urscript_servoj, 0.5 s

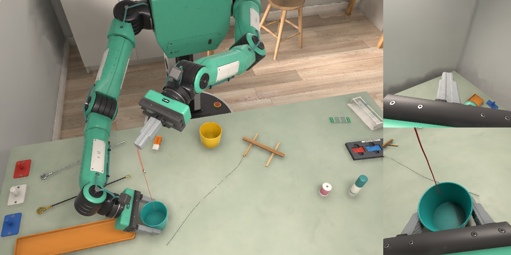R joints 65 27 -29 36 -88 85 -79, 825 -315 832, 24 79 -57, 96 -29 0, 76. L joints 91 -19 -50 39 -129 34 6, 810 -308 1189, 66 -73 -16, -74 -67 0, 0. Torso joints 504. Camera 1237 -298 1722, -62 15 -77, 27 96 -3
servoj([1.1405, 0.4693, -0.5020, 0.6265, -1.5444, 1.4873, -1.3827]) # right
rq_move(79) # right
servoj([1.5872, -0.3352, -0.8779, 0.6856, -2.2487, 0.5903, 0.1042]) # left
rq_move(255) # left
set_torso([0.504])

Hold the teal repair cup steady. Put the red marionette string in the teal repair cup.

servoj([1.1391, 0.4687, -0.5024, 0.6260, -1.5455, 1.4853, -1.3853]) # right
rq_move(93) # right
servoj([1.5878, -0.3358, -0.8779, 0.6835, -2.2470, 0.5896, 0.1025]) # left
